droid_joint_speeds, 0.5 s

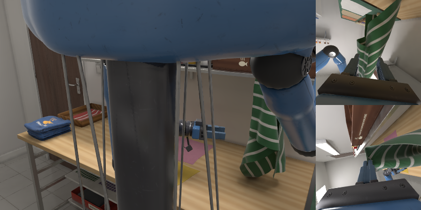R joints 18 38 125 72 -108 -113, 543 -153 589, 46 80 -39, -10 -39 -92, 2. L joints 2 -6 105 83 -73 -79, 474 18 279, 34 -94 -6, 94 34 -1, 52. Torso joints 800. Base. Camera -512 -288 724, 81 51 -30, 53 -85 -2

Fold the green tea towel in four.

[0.05, 0.10, -0.36, 0.46, -0.06, -0.14, 0.99, -0.01, 0.12, -0.06, 0.01, -0.19, 0.03, 0.45, 0.000, 0.000, 0.000, 0.000]
